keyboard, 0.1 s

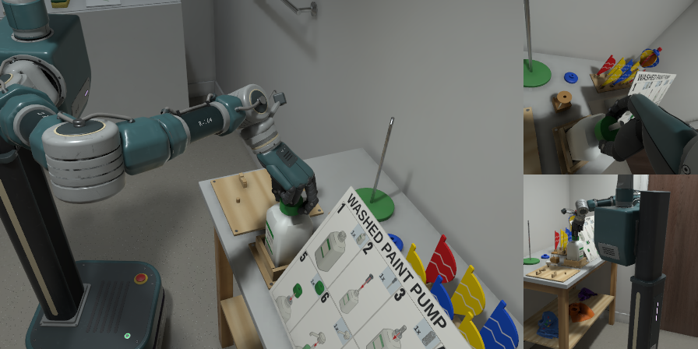R 84 641 690, 1 100 1, 86 0 -51, 39, tips 15 19 124, 24 73 125, 6 73 125, -10 43 56, -22 42 51. Base. Camera 816, 2 64 77, 100 -4 0

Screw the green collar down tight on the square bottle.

> f1 w1 e11 x15
